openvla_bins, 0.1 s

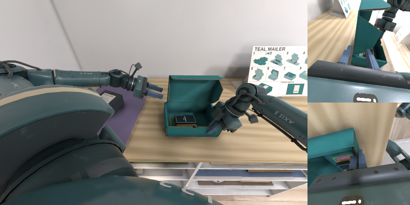R 239 119 507, -33 70 63, 0 67 -75, 3. L 30 -45 554, 93 28 22, -2 66 -75, 42. Base. Head 47 41. Camera 474, 0 -75 -66

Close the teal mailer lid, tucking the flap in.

128 128 128 128 128 128 0 120 117 121 123 125 134 162 128 128 128 128 128
